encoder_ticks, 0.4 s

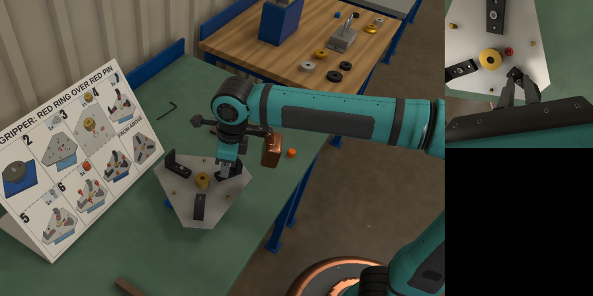R joints -35 -7 109 0 78 167, 488 293 97, 0 0 -100, 73 -68 0, 19. Base. Camera 4 715 832, 54 -45 -72, -57 -82 8
1655,1965,3284,2046,2941,3953,19,0,0,2048

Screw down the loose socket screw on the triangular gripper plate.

1655,1965,3284,2046,2941,3756,19,0,0,2048
